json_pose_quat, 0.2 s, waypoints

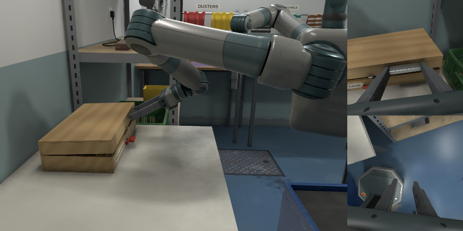R 395 -246 158, 0 0 -100, 0 -100 0, 40. L 662 137 91, 80 38 -47, 43 -90 0, 80. Base. Camera 47 1009 426, 44 -84 -31, -88 -47 1
{"right": {"position": [0.395, -0.246, 0.158], "rotation": [0.001, -1.000, -0.002, 0.001], "gripper": 0.040}, "left": {"position": [0.662, 0.137, 0.091], "rotation": [0.114, -0.836, -0.190, -0.501], "gripper": 0.080}, "base": [0.000, 0.000, 0.000]}

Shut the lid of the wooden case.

{"left": {"position": [0.661, 0.136, 0.080], "rotation": [0.116, -0.835, -0.189, -0.504], "gripper": 0.076}}
